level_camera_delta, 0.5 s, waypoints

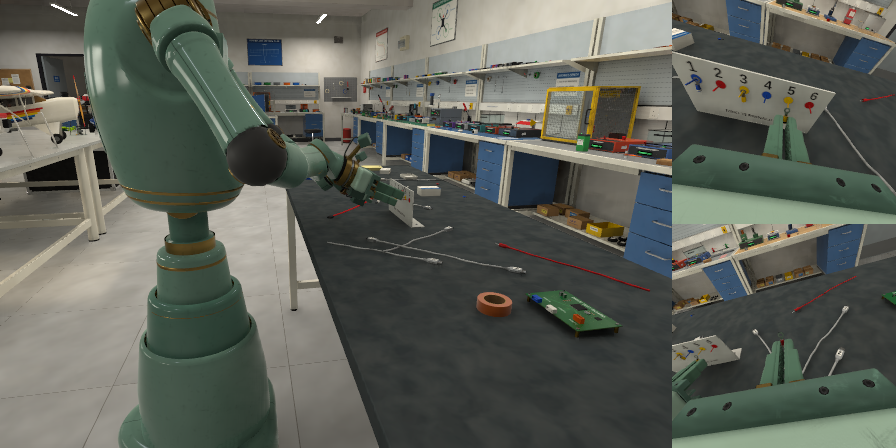R 145 217 970, 90 41 18, 19 1 -98, 4. L 161 287 1186, 90 41 17, 19 -1 -98, 6. Base. Camera 354, 0 29 96, 100 0 0

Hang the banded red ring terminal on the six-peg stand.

R500500500500500500496 L511503502500500500494 B500500500
